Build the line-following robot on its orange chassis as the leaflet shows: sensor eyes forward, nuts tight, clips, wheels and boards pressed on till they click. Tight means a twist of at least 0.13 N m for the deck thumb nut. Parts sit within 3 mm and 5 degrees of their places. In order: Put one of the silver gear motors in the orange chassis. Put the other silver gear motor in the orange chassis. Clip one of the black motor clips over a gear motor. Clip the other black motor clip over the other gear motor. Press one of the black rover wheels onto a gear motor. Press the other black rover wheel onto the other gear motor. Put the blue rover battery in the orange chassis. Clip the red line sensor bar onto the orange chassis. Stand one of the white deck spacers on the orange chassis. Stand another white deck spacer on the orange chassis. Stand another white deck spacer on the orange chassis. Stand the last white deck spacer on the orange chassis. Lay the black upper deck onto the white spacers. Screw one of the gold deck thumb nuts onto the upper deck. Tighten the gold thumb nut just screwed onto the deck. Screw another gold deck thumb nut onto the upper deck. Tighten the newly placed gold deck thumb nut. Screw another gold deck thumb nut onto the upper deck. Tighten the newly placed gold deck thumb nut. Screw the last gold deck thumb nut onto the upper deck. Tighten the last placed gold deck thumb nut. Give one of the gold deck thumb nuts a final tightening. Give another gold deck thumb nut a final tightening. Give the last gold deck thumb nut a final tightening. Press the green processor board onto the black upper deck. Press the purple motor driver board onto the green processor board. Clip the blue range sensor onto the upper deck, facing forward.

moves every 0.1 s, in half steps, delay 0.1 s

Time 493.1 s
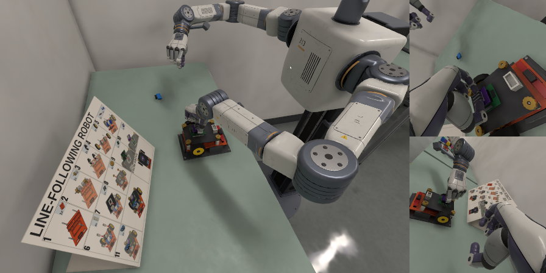C547 R480613452495594466487466407021t516522606i517572607m506543574r490540565l478539559e542583546 L498643395481598496526501404007t518469607i518439608m506455562r490457556l478459551e560584308

L499514502496504505500
L500520500
L500524500
L500530500
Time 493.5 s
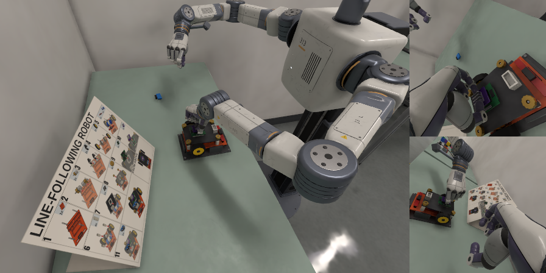C547 R480613452495594466488466407021t516522606i517572607m506543574r490540566l478539559e542583546 L498644395478598495525500403007t518469606i518438608m506455562r490457556l478459551e560585308

L500532500
hold
hold
L498522499
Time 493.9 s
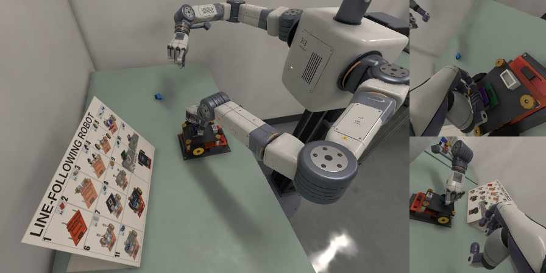C547 R481613452495594466488466407021t516522606i517572607m506543574r490540566l478539559e542583546 L499645395478597495525501403008t518469606i518438607m506455562r490457556l478459551e560586308

L498514499
L498508499
L500504500
L499502502
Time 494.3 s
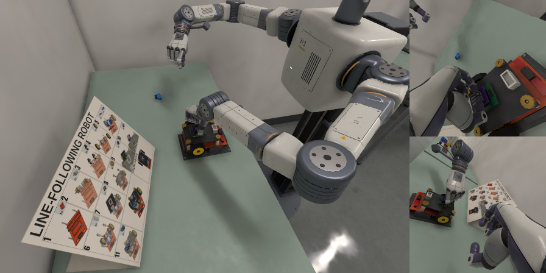C547 R480613452495594466487466407021t516522606i517572607m506543574r490540566l478539559e542583546 L499645395479598495525500403008t518469606i518439607m506455562r490457556l478459551e560586308

hold
hold
L500498500
L500494500
hold
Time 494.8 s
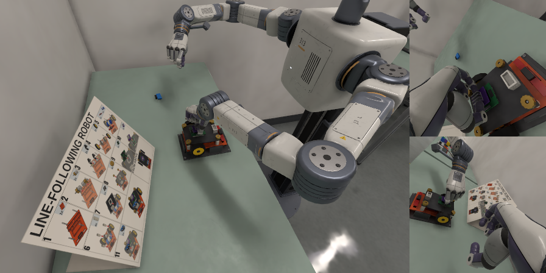C547 R480613452495594466487466407021t516522606i517572607m506543574r490540566l478539559e542583546 L499644395479598495524500403007t518469607i518439608m506455562r490457556l478459551e560585308

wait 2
Rt500500501i499501502
Rt501495509i498508511
Rt502484516i498521516
Rt501473515i499527513
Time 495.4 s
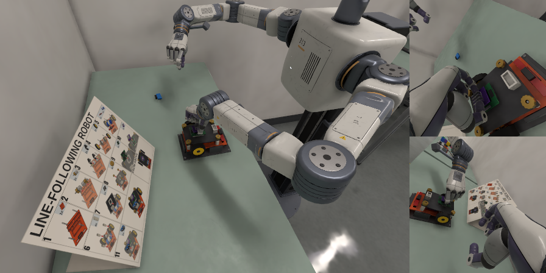C547 R480613452495594466487466407027t517519612i515577615m506543574r490540566l478539559e542583546 L499644395479598495525500403007t518469607i518439608m506455562r490457556l478459551e560585308

Rt498472507i501521505
Rt499483501i501511500
Rt498493499i501505499
Rt499497500
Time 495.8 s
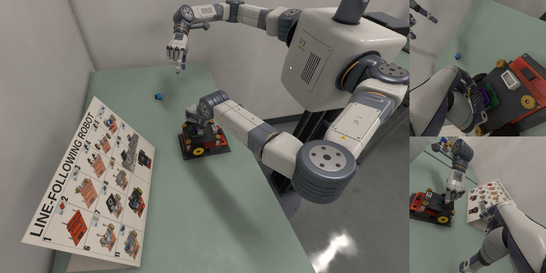C547 R480613452495594466487466407069t516490623i515603624m506543574r490540566l478539559e542583546 L499644395479598495525500403007t518469607i518439608m506455562r490457556l478459551e560585308

hold
Ri500501500
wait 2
R489508510499498506500t500506501i500496501 L500500500t500494497i501507497
R475520522500494515500t500517502i500488502 L500502500t500497499i500503499
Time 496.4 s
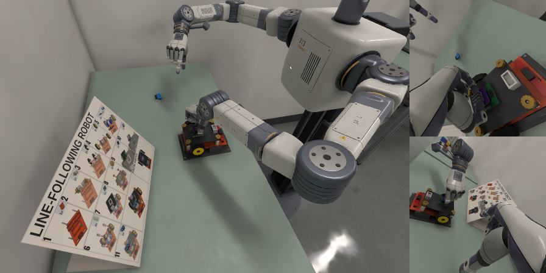C547 R480613452495594466487466407072t515488623i516606624m506543574r490540566l478539559e542583546 L499644395479598495525500403007t518469607i518439608m506455562r490457556l478459551e560585308

R458548536502488534500i499488501 L500504500t500501500i500499500
R450576543506482551500t499503501i499495501 Lt500503500i500497500
R446592548508480565500t500505500i500493501m500500499r500500499l501500499 L500504500500500500500t500505501i500495500
R445596550509478572500t500502499i500495500m499500500r500500501l501500500 L500498500t499507500i499493500m500501504r500502503l500500502
